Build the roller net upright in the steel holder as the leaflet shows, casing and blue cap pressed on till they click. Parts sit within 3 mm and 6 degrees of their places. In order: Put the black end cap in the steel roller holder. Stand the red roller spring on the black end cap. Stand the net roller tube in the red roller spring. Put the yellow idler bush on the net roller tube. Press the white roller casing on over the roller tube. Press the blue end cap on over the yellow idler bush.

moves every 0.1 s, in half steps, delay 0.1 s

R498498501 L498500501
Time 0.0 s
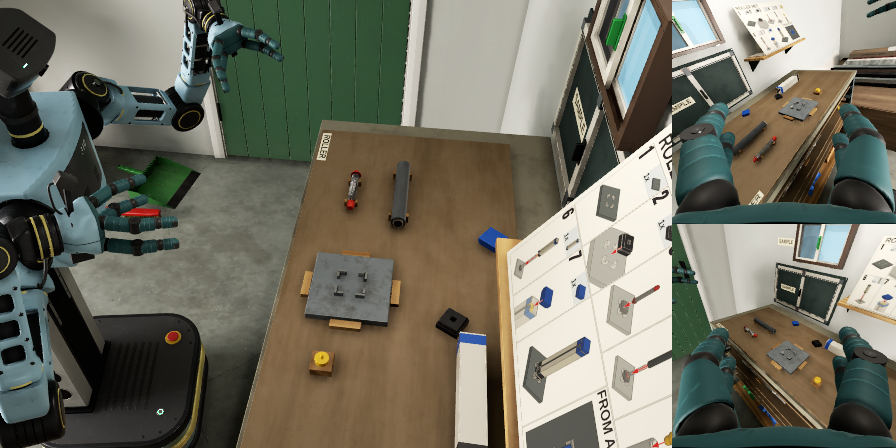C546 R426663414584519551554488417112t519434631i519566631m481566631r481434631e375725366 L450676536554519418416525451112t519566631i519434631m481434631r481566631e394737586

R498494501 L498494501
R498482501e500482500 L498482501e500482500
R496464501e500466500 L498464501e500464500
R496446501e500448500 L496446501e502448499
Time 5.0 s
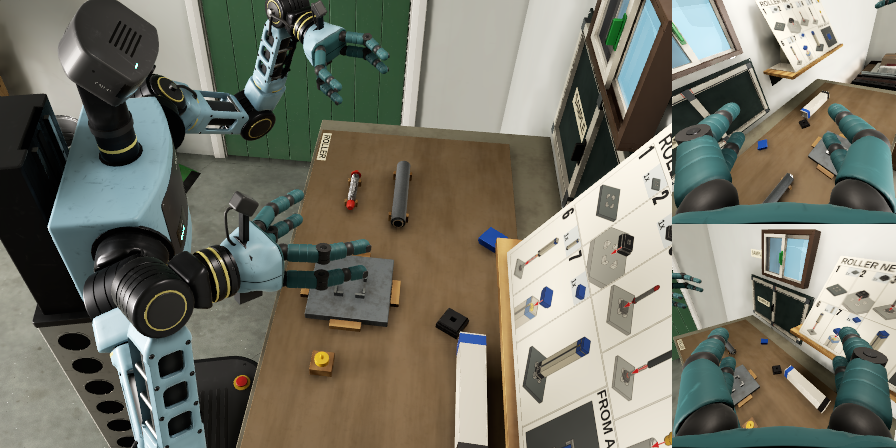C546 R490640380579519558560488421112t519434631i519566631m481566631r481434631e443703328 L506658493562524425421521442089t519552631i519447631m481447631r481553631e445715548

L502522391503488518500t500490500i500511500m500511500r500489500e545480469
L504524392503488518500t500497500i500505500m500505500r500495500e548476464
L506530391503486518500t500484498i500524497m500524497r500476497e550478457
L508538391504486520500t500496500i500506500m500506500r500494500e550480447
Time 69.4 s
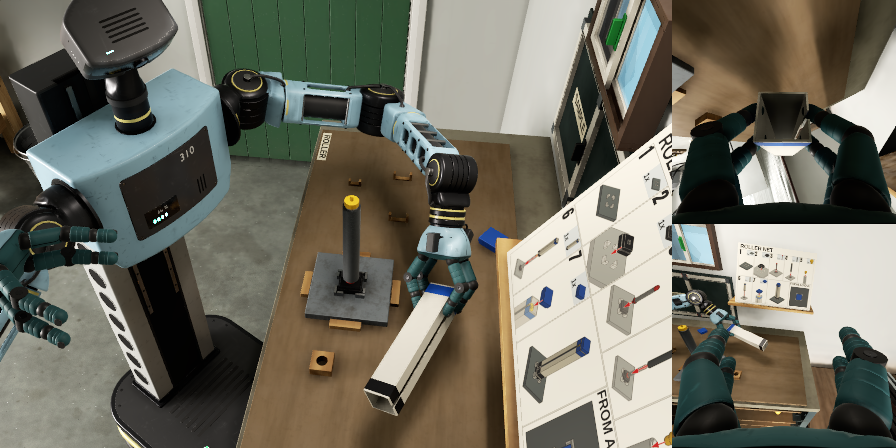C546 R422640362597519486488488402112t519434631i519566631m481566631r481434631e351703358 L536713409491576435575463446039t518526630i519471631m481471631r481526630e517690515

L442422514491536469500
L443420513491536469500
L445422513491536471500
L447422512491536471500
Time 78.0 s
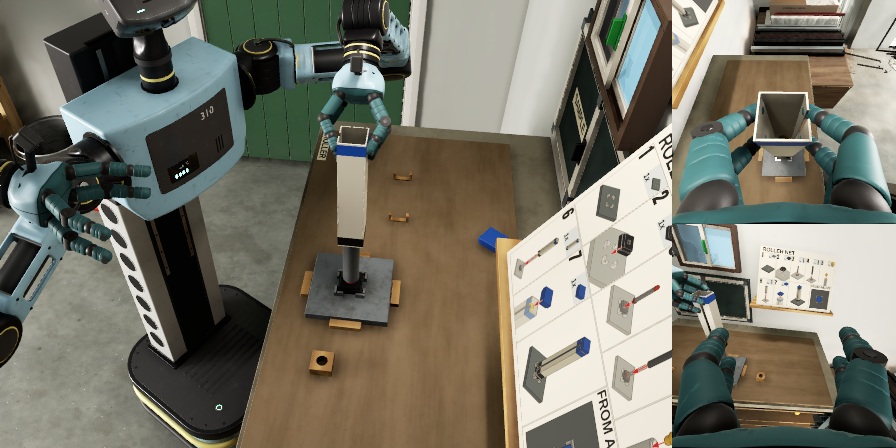C546 R426640391597519485487488402112t519434631i519566631m481566631r481434631e355703388 L501661445489563423401501515039t518526630i519471631m481472631r481526630e523676543

L497590503
L499586503
L499580503
L499564503
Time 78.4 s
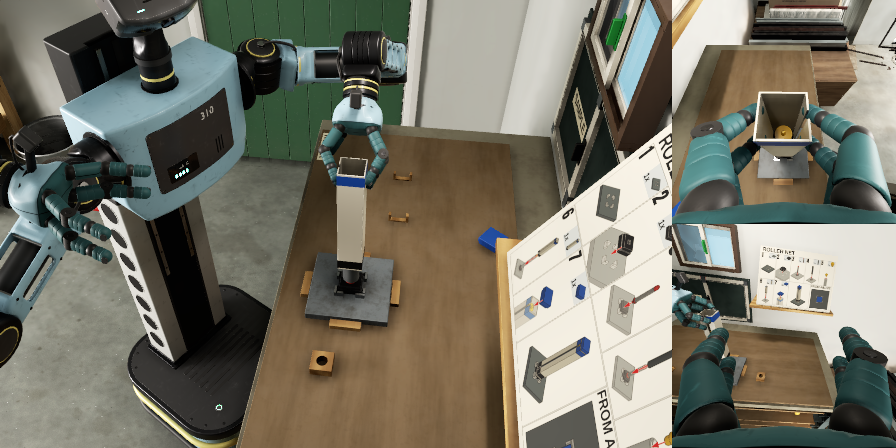C546 R426640391597519485487488402112t519434631i519566631m481566631r481434631e355703388 L501677445489563423401500515039t518526630i519471631m481472631r481526630e522684550

L497546505
L497526505
hold
hold
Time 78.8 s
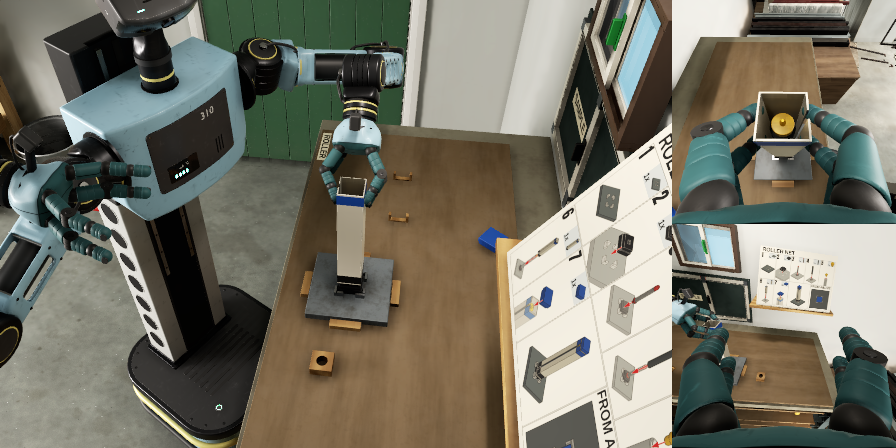C546 R426640391597519485487488402112t519434631i519566631m481566631r481434631e355703388 L501686445489563423401500515039t518526630i519471631m481472631r481526630e521688554

hold
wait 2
L500496500
hold
hold
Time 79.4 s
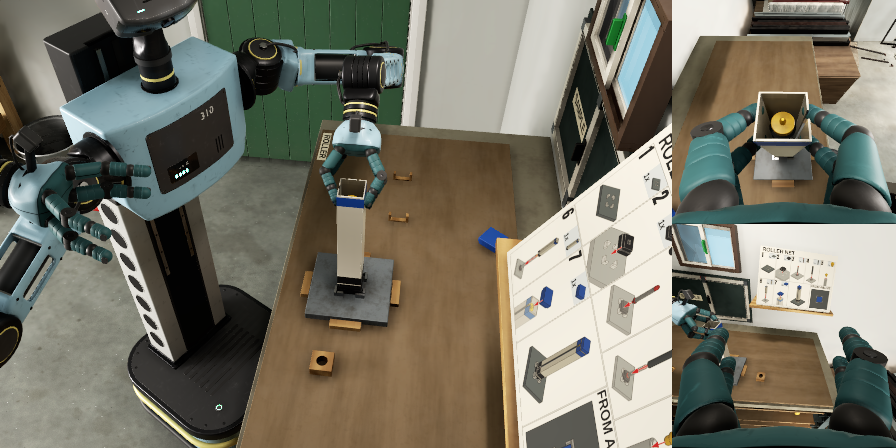C546 R426640391597519485487488402112t519434631i519566631m481566631r481434631e355703388 L501687445489563423401500515039t518526630i519471631m481472631r481526630e521688554

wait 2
L499500503
L499504503499500498500
L499508503
L497510503
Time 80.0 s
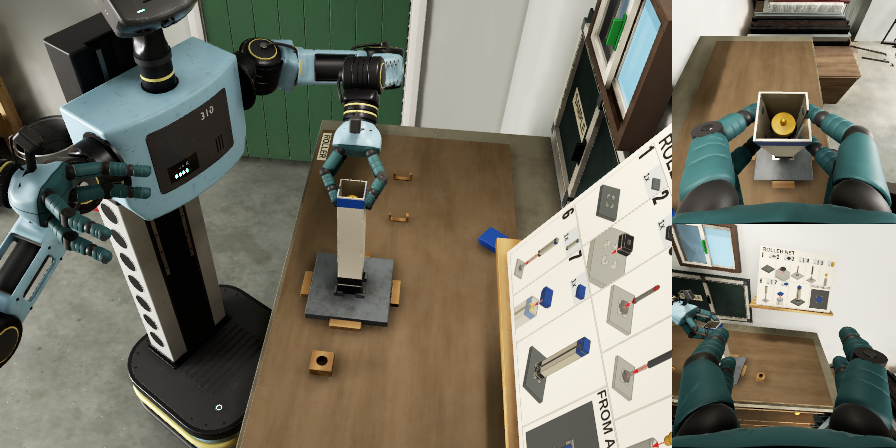C546 R426640391597519485487488402112t519434631i519566631m481566631r481434631e355703388 L501687445489563423401501515039t518526630i519471631m481472631r481526630e521688553

L497512503
L499512503
L499512504
L499512504
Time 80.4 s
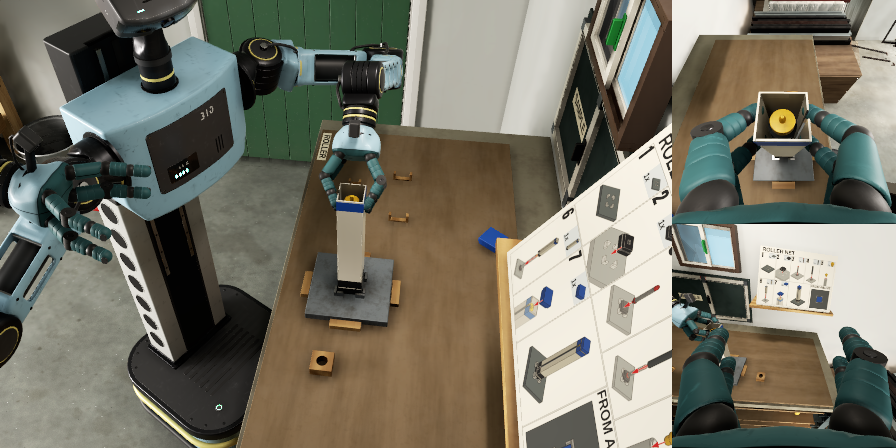C546 R426640391597519485487488402112t519434631i519566631m481566631r481434631e355703388 L501690445489563423401501515039t518526630i519471631m481472631r481526630e520689554

L499512504
L499512503
L501516502
L500520500
